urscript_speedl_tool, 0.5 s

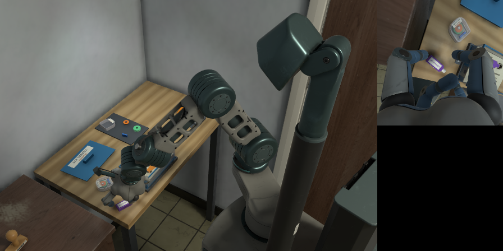R -203 997 810, -22 93 30, 81 0 59, 80, tips 0 -49 158, 49 0 157, 0 49 158, 24 0 99. Base. Camera 1827, 0 65 76, 100 0 0

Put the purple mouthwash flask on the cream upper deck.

speedl(in_tool([-0.019, 0.001, 0.050, 0.00, 0.00, 0.00]), a=5)
rq_move(128)
set_thumb([0.000, 0.000, 0.000])
set_index([0.000, 0.000, 0.000])
set_middle([0.000, 0.000, 0.000])
set_ring([0.000, 0.000, 0.000])
set_base([0.000, 0.000, 0.000])
